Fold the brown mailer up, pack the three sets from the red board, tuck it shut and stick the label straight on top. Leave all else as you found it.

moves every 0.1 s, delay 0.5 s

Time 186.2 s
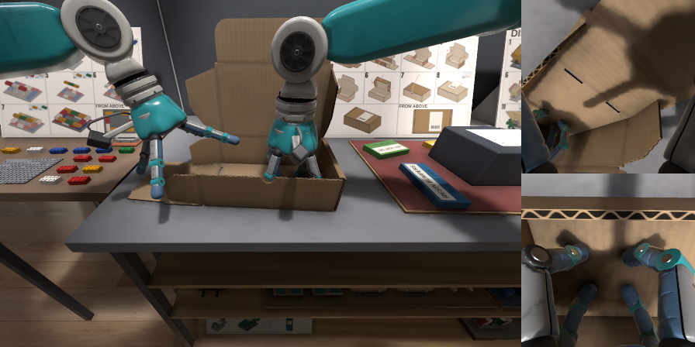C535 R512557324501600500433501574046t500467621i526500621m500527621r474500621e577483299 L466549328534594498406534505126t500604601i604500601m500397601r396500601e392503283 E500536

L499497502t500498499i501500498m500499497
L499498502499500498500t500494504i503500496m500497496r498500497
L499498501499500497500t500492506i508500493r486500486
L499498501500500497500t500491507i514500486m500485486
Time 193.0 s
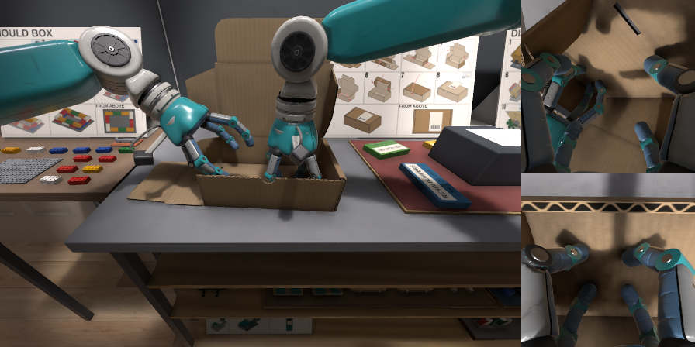C535 R512557324501600500433501574046t500467621i527500621m500527621r474500621e577483299 L486546328570571496429570504089t500551623i553500623m500449623r448500623e398514279 E500536

hold
hold
L482500500t500496500i497500500m500503500r504500500
L465499498500500502500i494500500m500506500r506500500
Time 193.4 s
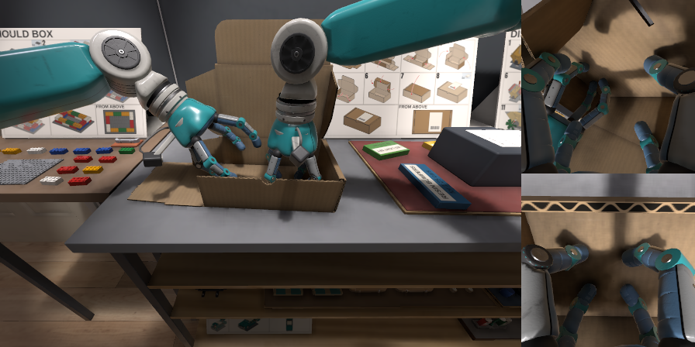C535 R512557324501600500433501574046t500467621i527500621m500527620r474500621e577484299 L489546328570571496429571504089t500551623i552500623m500449623r449500623e399514280 E500536

L461499493500500505500t500487499i481500498m500520498r520500498
L467499489500500508500t500477496i468500493m500533493r533500493
L468500489500500511500t500502500i504500500m500496500r496500500
L467500492500500512500
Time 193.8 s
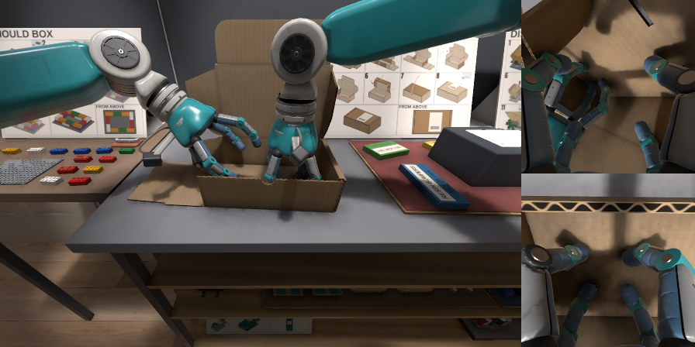C535 R512557324501600500433501574046t500467621i527500621m500527620r474500621e577484299 L488546328570571496429571504089t500551623i551500623m500449623r449500623e399514280 E500536

L465501501500500511500
L466502512500500510500
L479502524500500506500
L496503530500500503500
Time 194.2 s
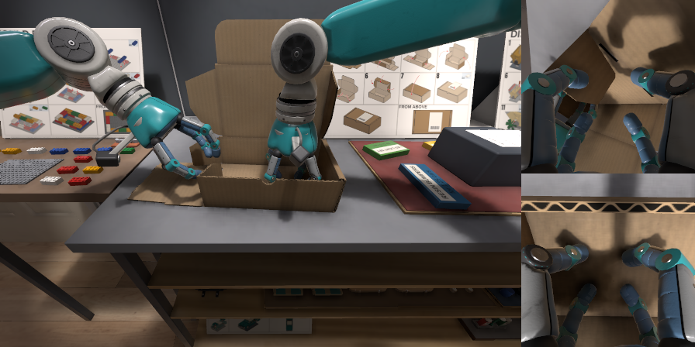C535 R512557324501600500433501574047t500467621i527500621m500527620r473500621e577484299 L470546324562578497422562505050t500534622i529500621m500472621r472500621e386510274 E500536

L514503522
L525502509
L525500497
L520499491500500499500
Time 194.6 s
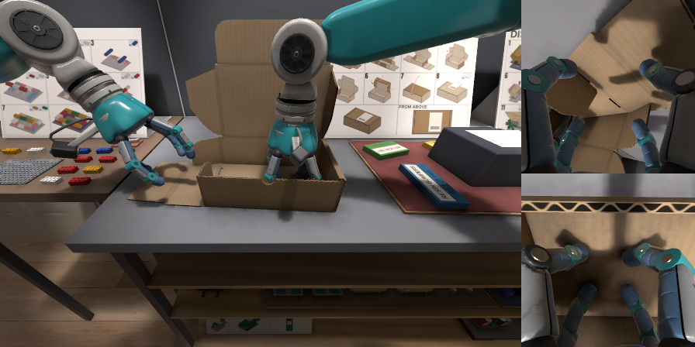C535 R512557324501600500433501574047t500467621i527500621m500527620r473500621e577484299 L457547328551586498414551505080t500547623i547500623m500453623r453500623e383505275 E500536

L517500490500500497500
L517500493499500495500
L512499497
hold
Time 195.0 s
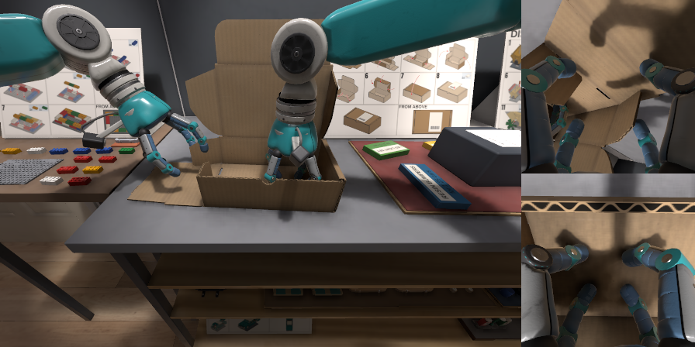C535 R512557324501600500433501574047t500467621i527500621m500527620r473500621e577484299 L465548332550587497414550505081t500547623i547500623m500453623r453500623e390505280 E500536

hold
Lr500500501
L502500500500500498500
L507499499500500493500
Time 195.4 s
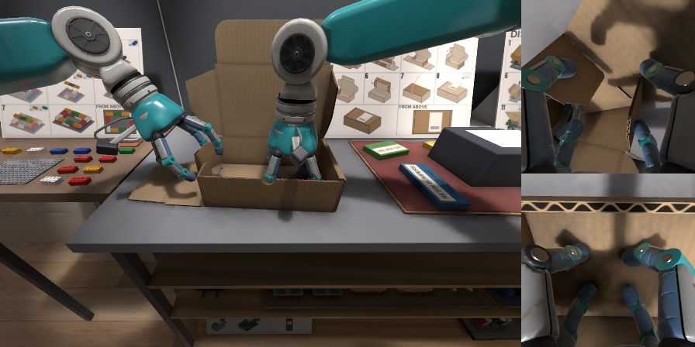C535 R512557324501600500433501574047t500467621i527500621m500527620r473500621e577484299 L471548329554584497416554504081t500547623i547500623m500453623r452500623e391508280 E500536

L513499498500501488500r501500500
L518498499499501488500
L520498499499500491500
L521498501500500494500
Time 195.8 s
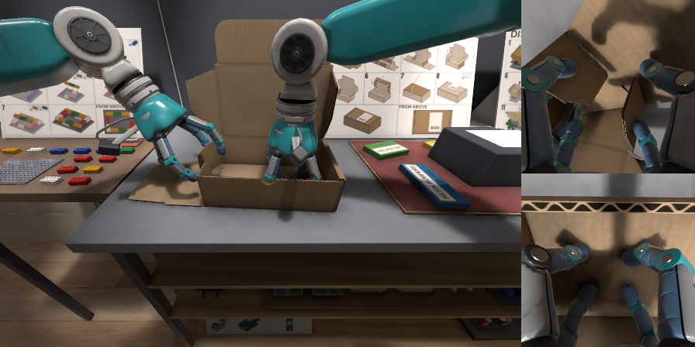C535 R512557324501600500433501574047t500467621i527500621m500527620r473500621e577484299 L472548329555584497417555504081t500547623i547500623m500453623r452500623e391508279 E500536

L521500502500500496500
L521500503500500497500
L520500503500500498500
L513500503i502500500r498500500
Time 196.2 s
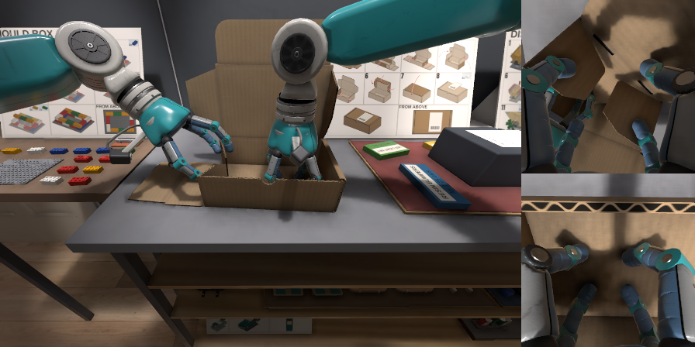C535 R512557324501600500433501574047t500467621i527500621m500527620r473500621e577484299 L478547328567574496426567504081t500547623i547500623m500453623r453500623e393513277 E500536

hold
Lr497500500
hold
L497500502i502500500
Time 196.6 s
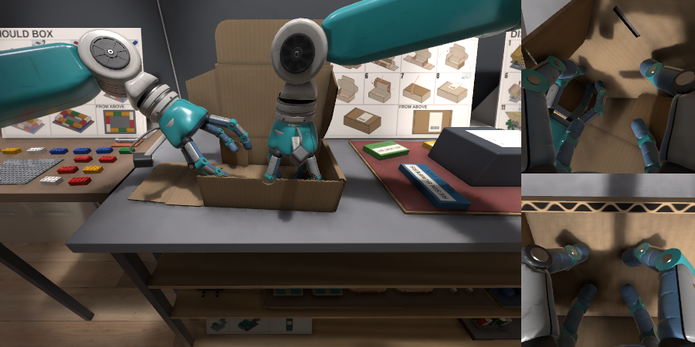C535 R512557324501600500433501574047t500467621i527500621m500527620r473500621e577484299 L487546328570571497429571504081t500547623i546500623m500453623r454500623e398515279 E500536

L481499502r496500499
L464498503
L455494503500500502500e472489491
L456490503499500504500t500496500i496500500m500504500r503500500
L461487504499495507500t500488500i488500500m500512500r512500501
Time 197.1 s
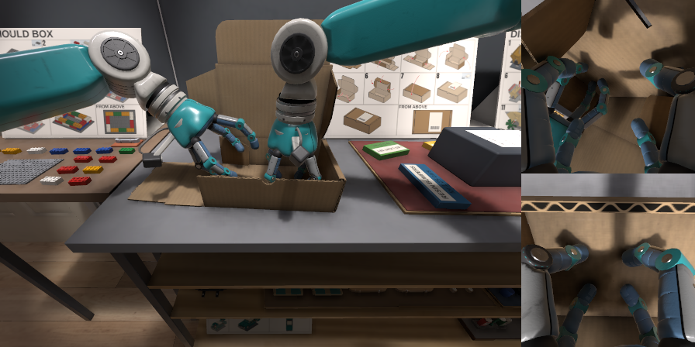C535 R512557324501600500433501574047t500467621i527500621m500527620r473500621e577484299 L488547328571571497429571504081t500547623i547500623m500453623r454500623e399515279 E500536

L467487504498490509500t500488500i488500500m500512500r512500501
L476490504498486509500t500488500i488500500m500512500r512500500
L483494505497484508500t500489500i488500500m500512500r512500500
L487498505497484507500t500494500i495500500m500505500r508500500
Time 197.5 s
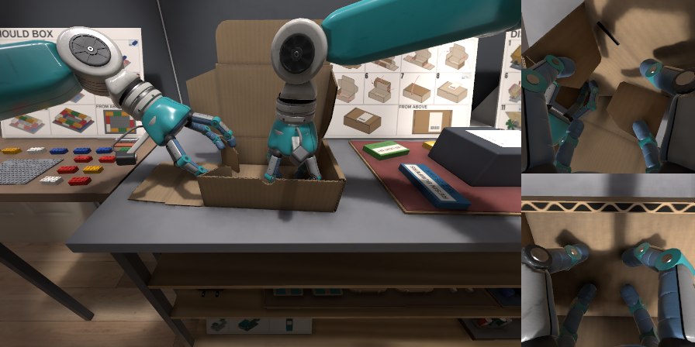C535 R512557324501600500433501574047t500467621i527500621m500527620r473500621e577484299 L473545329569572497428569504081t500547623i548500623m500453623r451500623e388511275 E500536

L489499505497483507500t500496500i495500500m500505500r506500500
L490499504498483507500t500497499i497500499m500503499r503500499
L490499504498483507500t500493498i490500497m500510497r509500497
L489500504497483507500t500500499i497500500m500501500r502500500
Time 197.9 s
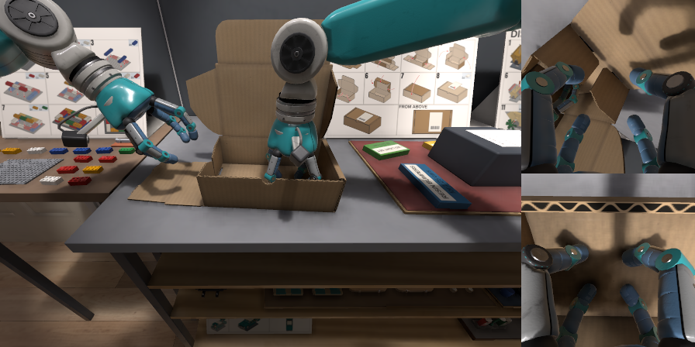C535 R512557324501600500433501574047t500467621i527500621m500527620r473500621e577484299 L460540331560580505420560490053t500533623i535500623m500466623r464500623e381505273 E500536

L489501505497483507500t500502501i500500501
L488503505497483506500t500503501
L485507504498484506500
L479518504498488505500
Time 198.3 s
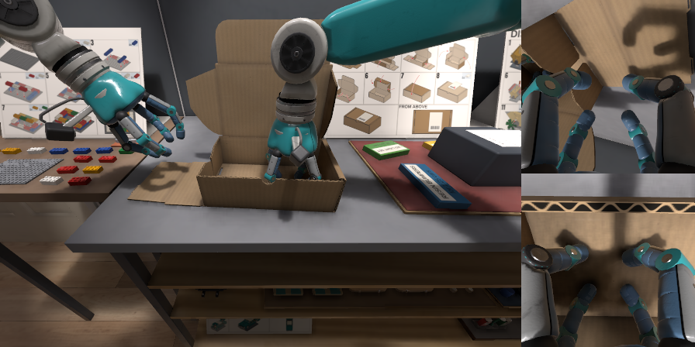C535 R512557324501600500433501574047t500467621i527500621m500527620r473500621e577484299 L455540332548586516420551468040t500526623i529500623m500473623r472500623e379502273 E500536

L475526504498492504500
L482519503499496502500
L493507502
hold
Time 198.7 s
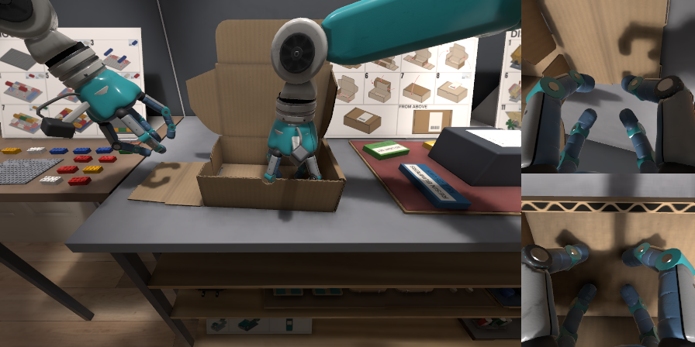C535 R512557324501600500433501574047t500467621i527500621m500527620r473500621e577484299 L449541334535591523427542446040t500527623i527500623m500473623r474500623e378500273 E500536

hold
R501515499 L502509500
R501516499 L503517500
L502517501
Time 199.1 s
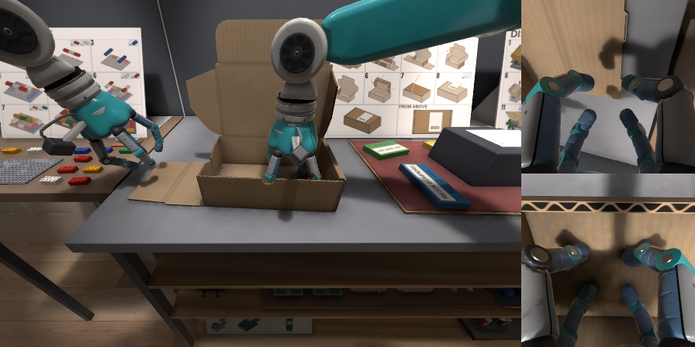C535 R512557324501600500433501574047t500467621i527500621m500527620r473500621e577484299 L441549335528593525431537438040t500527623i527500623m500473623r473500623e376502270 E500536

R501517499 L501511502
hold
L501502501
hold
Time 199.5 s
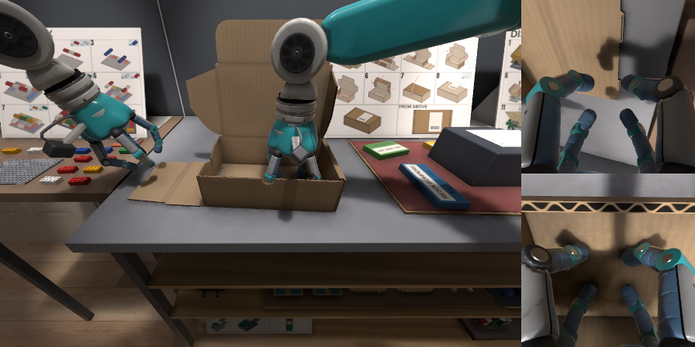C535 R512557324501600500433501574047t500467621i527500621m500527620r473500621e577484299 L442551335528593525431537438040t500527623i527500623m500473623r473500623e377504269 E500536

hold
L504501501t500502501
L508501501
L510501501
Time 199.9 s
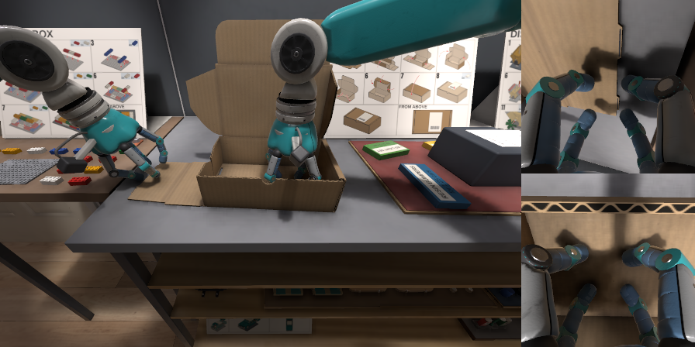C535 R512557325501600500433501574047t500467621i527500621m500527620r473500621e577484299 L442555335528593525431537438039t500526623i527500623m500473623r473500623e377505269 E500536

L509501501
Lt500502501
L506502500
Lt500499500
hold
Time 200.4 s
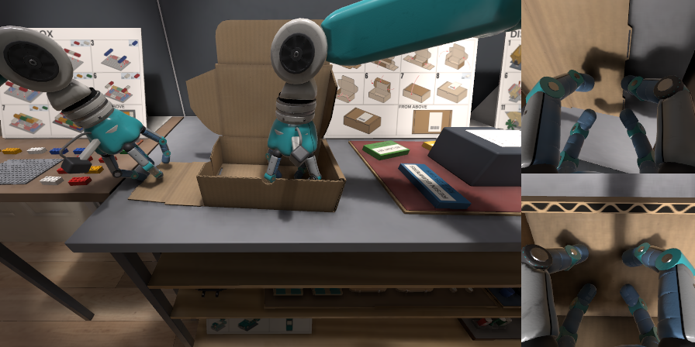C535 R512557325501600500433501574047t500467621i527500621m500527620r473500621e577484299 L444555335527593525430537438040t500527623i527500623m500473623r473500623e379506270 E500536

L505502499t500498500
L507498499t500497500
L509494499
L511488499t500495499
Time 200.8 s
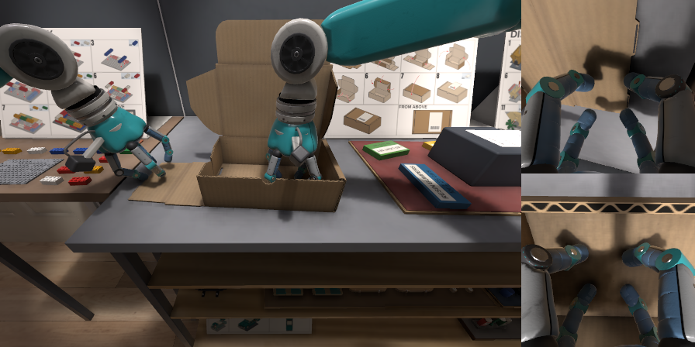C535 R512557325501600500433501574047t500467621i527500620m500527620r473500621e577484299 L445555335527593525430537439043t500529624i527500623m500473623r473500623e379506271 E500536

L512484499t500493498
L514482498t500491497
L517482498t500489497
L520484497499499497500t500487497
L522486498t500487497
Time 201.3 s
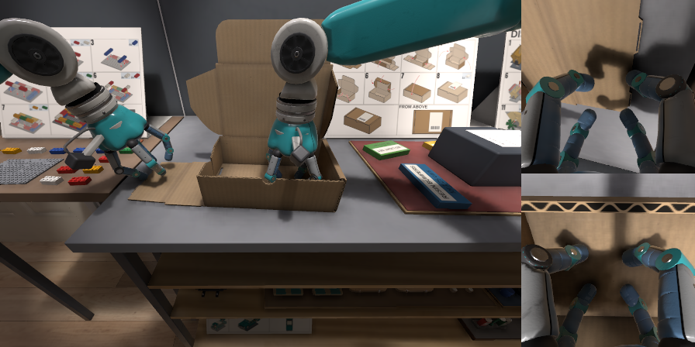C535 R512557324501600500433501574047t500467621i527500620m500527620r473500621e577484299 L446552335526593525430536439047t500533625i527500623m500473623r473500623e380505272 E500536

L519494498t500487496
L513501500t500488497
Lt500490498
hold
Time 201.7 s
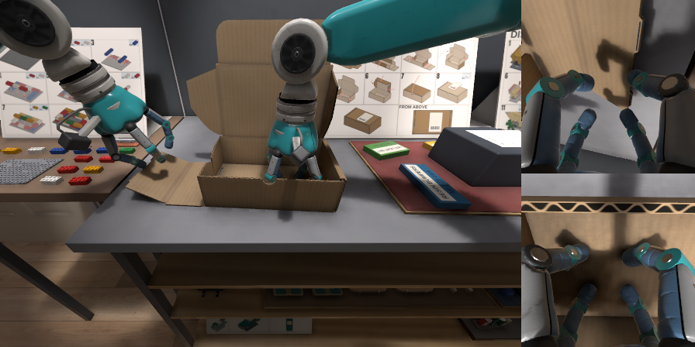C535 R512557325501600500433501574047t500467621i527500620m500527620r473500621e577484299 L449544335525593526430536439046t500532624i527500623m500473623r473500623e381502275 E500536

Lt500501501
Lt500507502
L498499501t500508502
L492495501499500499500t500506502
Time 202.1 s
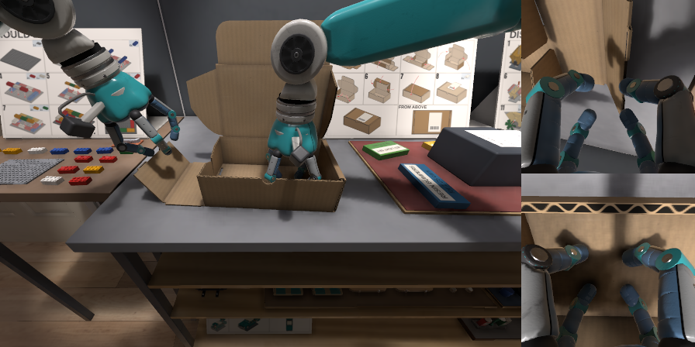C535 R512557325501600500433501574047t500467621i527500620m500527620r473500621e577484299 L452541334527593525430537438033t500520620i527500623m500473623r473500623e382501277 E500536

L484492500497500499500t500506501i504500500m500496500r496500500
R501516499 L482498498491501496500t500509500i508500500m500493500r492500500
L484507496486502493500t500507500i507500500
L486514496484503492500
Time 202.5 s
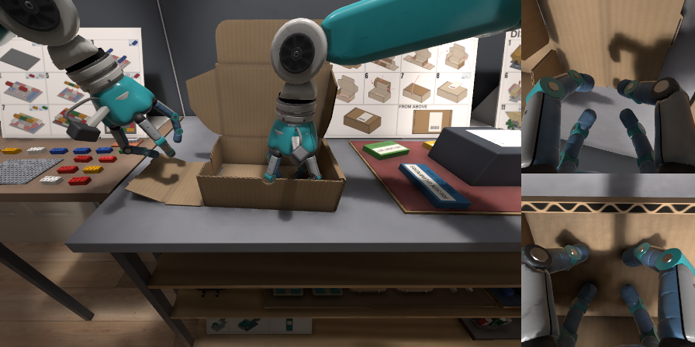C535 R512557325501600500433501574047t500467621i527500620m500527620r473500621e577484299 L453542334528593525431538438037t500524622i527500623m500473623r473500623e382502276 E500536

L488518496485503492500m500498500
L495524497490502493500
L502528499495501494500t500502500i501500500m500498500r498500500
L513520500498501494500i501500500r499500500
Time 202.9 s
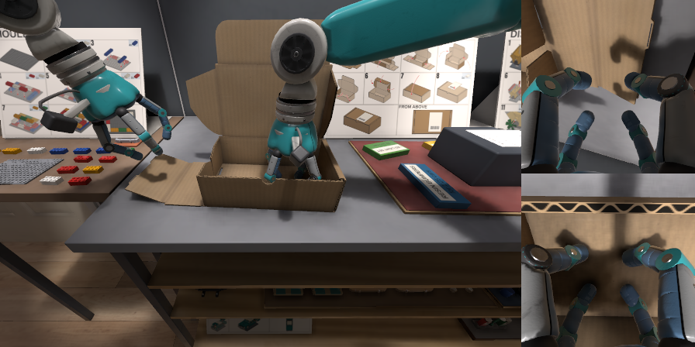C535 R512557325501600500433501574047t500467621i527500620m500527620r473500621e577484299 L447541333532593517432535436050t500532623i531500623m500469623r469500623e379500274 E500536

L520506500500500493500t500503500i503500500m500497500r498500500
L521491500500500494500r498500500
L518480500500500494500
L516474501500500495500
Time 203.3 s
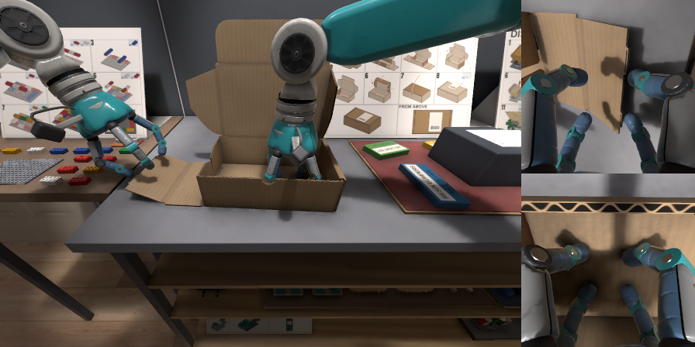C535 R512557324501600500433501574047t500467621i527500620m500527620r473500621e577484299 L444552330544590498433531432055t500534623i534500623m500466623r465500623e380505272 E500536

L515473501499500495500e501492507
L516473501499500495500
L518474501500500495500
L522477500500500494500t500499500
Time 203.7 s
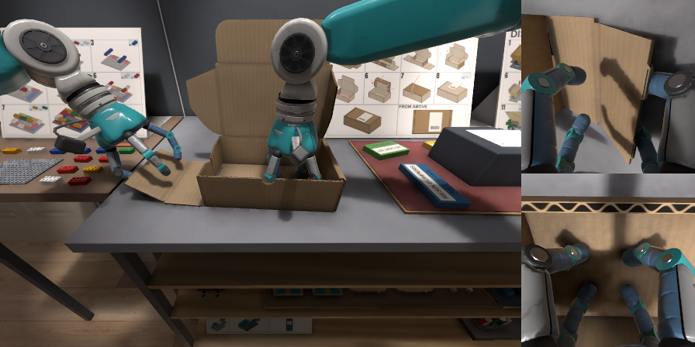C535 R512557324501600500433501574047t500467621i527500620m500527620r473500621e577484299 L453549330552585498436537432061t500537623i537500623m500463623r463500623e383508273 E500536

L524479501499500493500
L525483501499500492500
L527486500499500491500t500499500
L529490500500500489500
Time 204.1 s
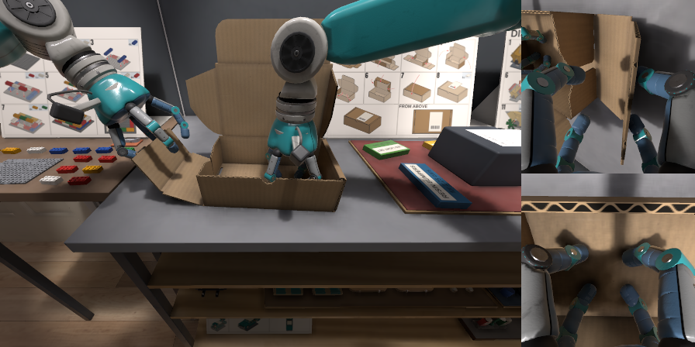C535 R512557324501600500433501574047t500467621i527500620m500527620r473500621e577484299 L460538330558582498439541432062t500538623i537500623m500463623r463500623e384505275 E500536

L525492500500500488500t500496500i496500500m500504500r505500500
L497492502499500488500t500490500i495500500m500505500r511500500
L466491503499500489500t500495500i495500500m500505500r505500500
L449494504500500495500t500495500i495500500m500505500r505500500
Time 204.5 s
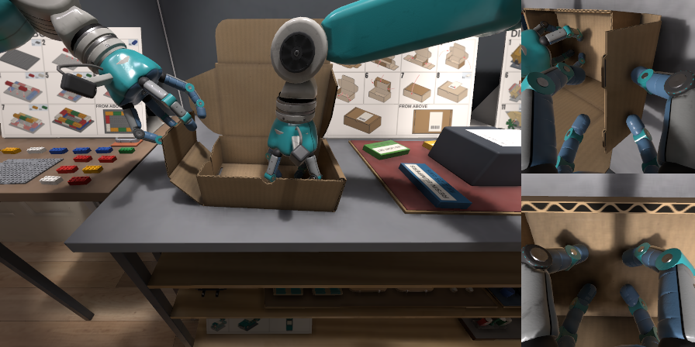C535 R512557324501600500433501574047t500467621i527500620m500527620r473500621e577484299 L471530329567574497444547432061t500537623i537500623m500463623r462500623e388506278 E500536

L449500503500500503500t500497500i495500500m500505500r504500500
L453508504500500509500t500499500i499500500m500501500r502500500
L456516504500500511500t500489496i485500495m500515495r516500494
L461523503500500511500t500488496i483500494m500517494r517500494
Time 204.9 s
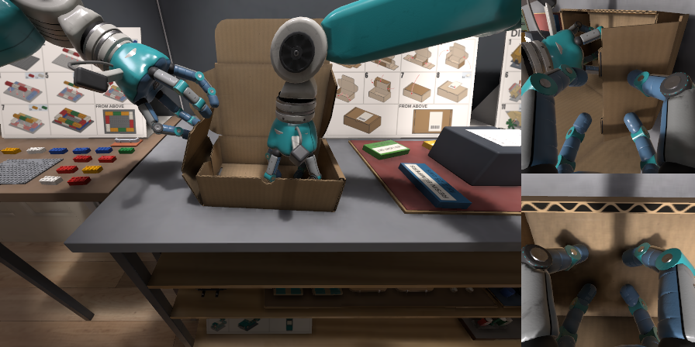C535 R512557324501600500433501574047t500467621i527500620m500527620r473500621e577484299 L470525329578562497453556431050t500530623i533500623m500467623r469500623e386509275 E500536

L468529503500500510500t500489496i484500494m500515494r516500494
L480533502500500507500t500507502i507500503m500492503r491500503
L491534501500500505500t500510504i512500505m500488505r487500505
L503530501500500501500
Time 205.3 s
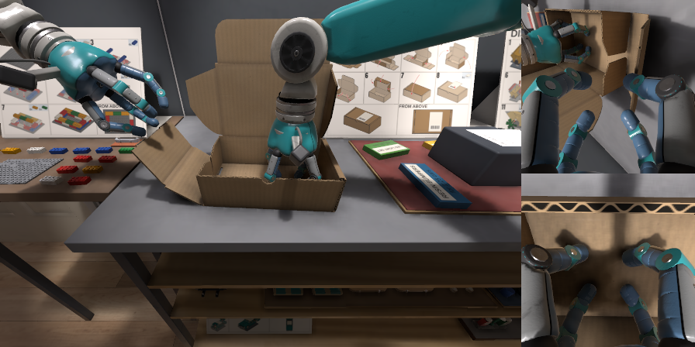C535 R512557324501600500433501574047t500467621i527500620m500527620r473500621e577484299 L452527330574568497449552432044t500528623i529500623m500471623r472500623e379507270 E500536

L512525501500500497500
L522516501499500492500
L529507501499500488500
L533498500499500487500e513513501
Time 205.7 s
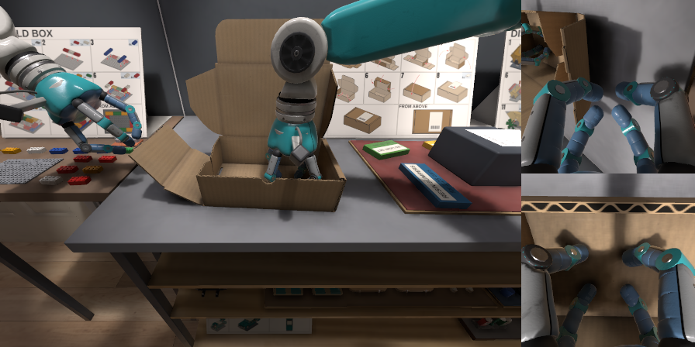C535 R512557324501600500433501574047t500467621i527500620m500527620r473500621e577484299 L440542330564576497443546432033t500524622i522500622m500478621r479500621e376507266 E500536

L534492500500500488500e512510502
L535487500500500491500
L535486499499500494500
L534487500500500496500
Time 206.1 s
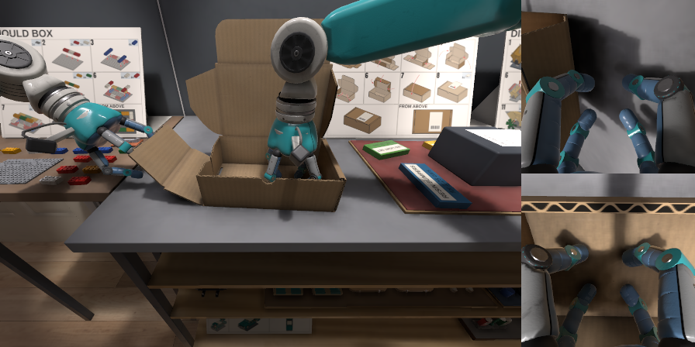C535 R512557324501600500433501574047t500467621i527500620m500527620r473500621e577484299 L448549330572569496448551432041t500527623i527500623m500473623r474500623e381514266 E500536

L532491500
L529493500
L524495500
L517499500i504500502
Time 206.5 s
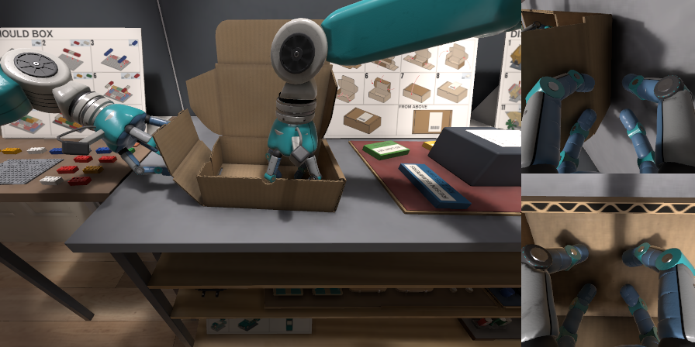C535 R512557324501600500433501574047t500467621i527500620m500527620r473500621e577484299 L463545329581559496455557431041t500527623i526500623m500473623r474500623e386518268 E500536

Li506500503
Li507500503
Li507500503
Li507500503r499500501
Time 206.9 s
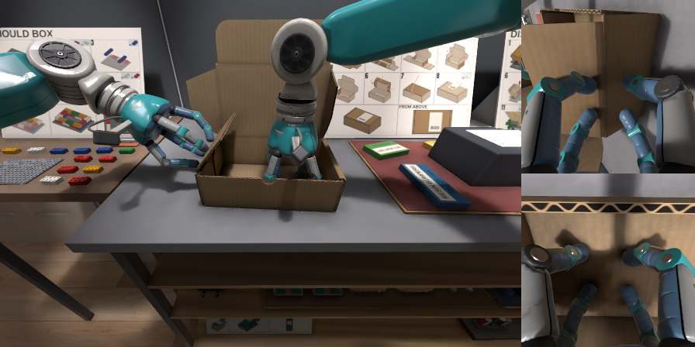C535 R512557325501600500433501574047t500467621i527500620m500527620r473500621e577484299 L475541329582557496456559432040t500527623i523500621m500474622r474500623e391518271 E500536

L505502500500500501500t500499499i507500502
L506502501500501507500i506500502
L507502501500501514500
L507502501501501518500i504500502
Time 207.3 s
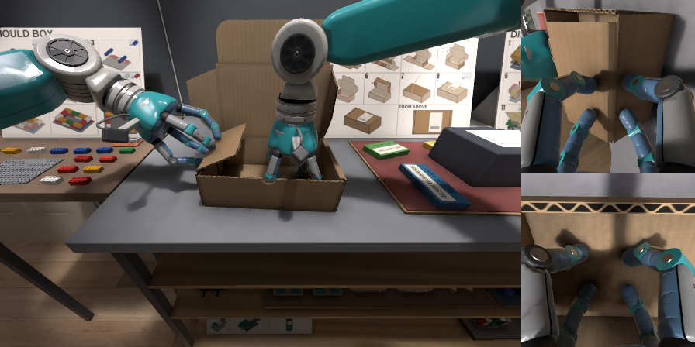C535 R512557325501600500433501574047t500467621i527500620m500527620r473500621e577484299 L476541329582557497456558431041t500527623i526500622m500473623r474500622e392518272 E500536

L506502502501502519500t500505501i507500501m500495501r494500502
L506502502501502518500m500494501r493500502
L506504502500501518500i504500500m500493501r493500501
L505506501500501519500i498500499m500494501
L504509501501501519500t500503500i499500499m500492501r496500500
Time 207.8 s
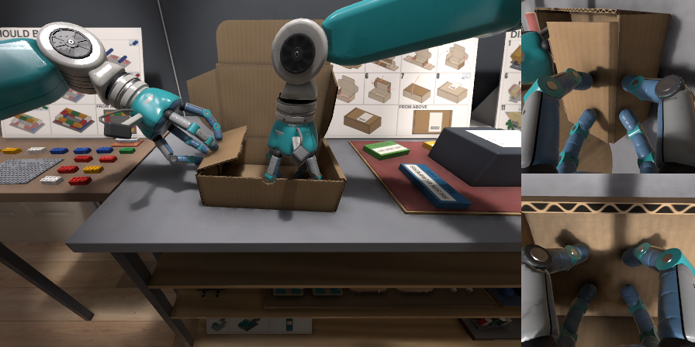C535 R512557325501600500433501574047t500467621i527500620m500527620r473500621e577484299 L476541329573568497449552432040t500527623i530500624m500474623r474500622e393513276 E500536

L504511501501500519500t500504500i499500499m500493501r499500499
L504513502500500519500m500497500
L504514502501500519500t500502499i499500499m500501499r501500499
L503515501501500518500
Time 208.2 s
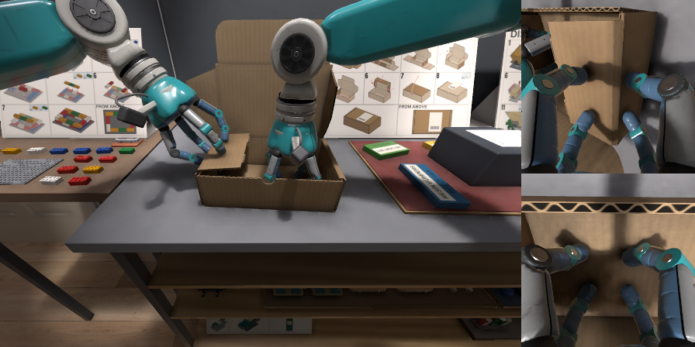C535 R512557325501600500433501574047t500467621i527500620m500527620r473500621e577484299 L478541329553585497436538433049t500531623i536500625m500469623r467500624e398506284 E500536

L502516501501500515500t500499500m500502500
L501516501501500512500t500497500i496500499m500504499r505500499
L500510501501500507500t500493499i491500498m500509498r510500498
Li490500498m500509498r511500497
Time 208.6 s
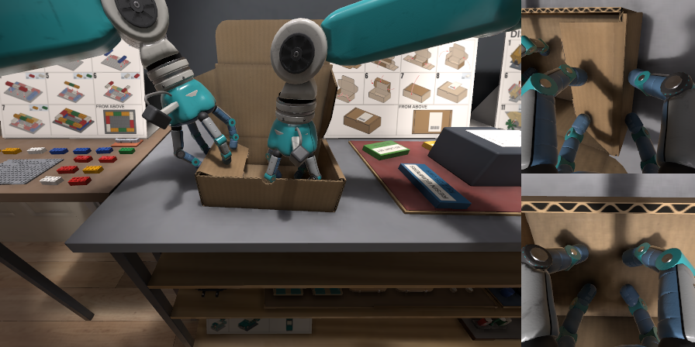C535 R512557325501600500433501574047t500467621i527500620m500527620r473500621e577484299 L480546329528596498427520434058t500535623i535500623m500463624r465500623e407501290 E500536

Lt500492498i489500498m500509498r512500497
Lt500495499i494500499m500504499r509500498
L501500501t500498500i499500501m500499501r505500500
Lt500499500i502500501m500496502r503500500
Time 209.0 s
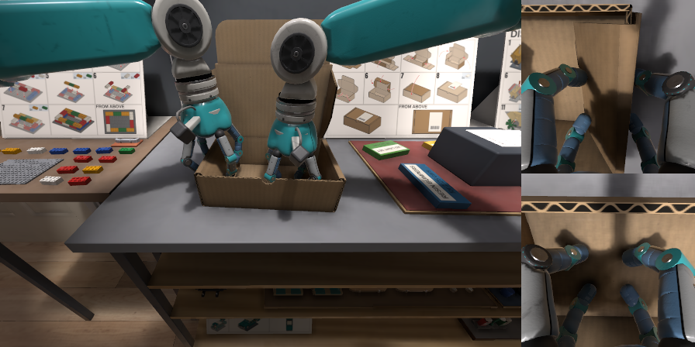C535 R512557324501600500433501574047t500467621i527500620m500527620r473500621e577484299 L480552329508600500425506434054t500534623i534500622m500467622r466500623e413500293 E500536

Lt500497499i500501500m500500501r506501499
L501501501t500489496i488501496m500513495r517501494
L500501501t500488496i486501495m500515494r518501493
L500501501t500486495i484501494m500515494r521501492
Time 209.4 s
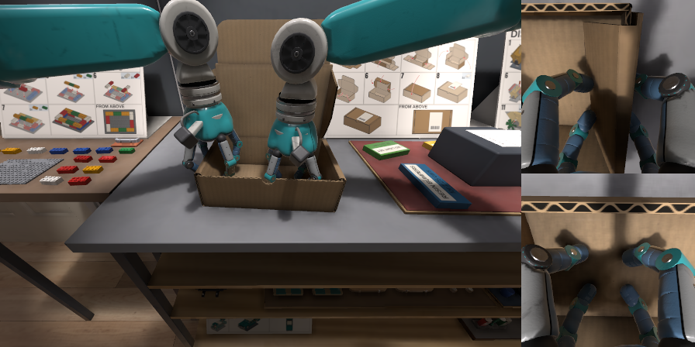C535 R512557324501600500433501574047t500467621i527500620m500527620r473500621e577484299 L480552329507600500425505434043t500530622i527500621m500474621r470500622e413500293 E500536

L500500500t500487496i488501496m500511496r520501492
L500501500i487501495m500512496r521501492
L499501501499500500500t500487495i485501494m499514495r522501491
L498502501t500486494i484501493m499515493r523501490
